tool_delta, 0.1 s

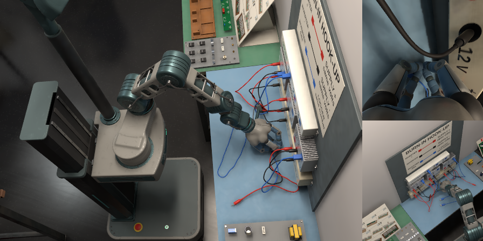R 163 1355 605, 64 75 -19, 30 -46 -83, 1, tips 0 -10 158, 11 0 158, 0 10 158, -11 0 158. Base. Camera 1377, -14 87 48, 99 16 0

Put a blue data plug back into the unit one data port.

R482497490509503489499t500516490i478500485m500477485r521500487 B500500500
